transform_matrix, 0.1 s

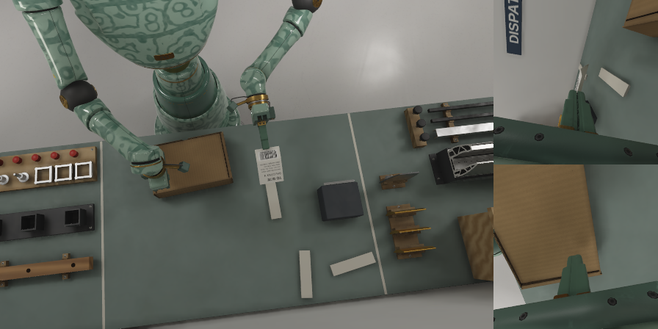R 487 -69 116, 0 1 -100, 100 3 0, 0. L 456 255 156, 97 -1 -23, -23 1 -97, 0. Base. Camera 757 143 1160, -24 4 -97, 19 98 0
right matrix: -0.032 0.999 0.004 0.487 0.999 0.032 0.008 -0.069 0.008 0.004 -1.000 0.116; gripper: 0.000
left matrix: -0.011 -0.233 0.972 0.456 -1.000 0.014 -0.008 0.255 -0.012 -0.972 -0.233 0.156; gripper: 0.000
base: 0.000 0.000 0.000

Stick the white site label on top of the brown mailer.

right matrix: -0.032 0.999 0.004 0.486 0.999 0.032 0.008 -0.069 0.008 0.004 -1.000 0.116
left matrix: -0.002 -0.234 0.972 0.440 -1.000 0.012 0.001 0.207 -0.012 -0.972 -0.234 0.154
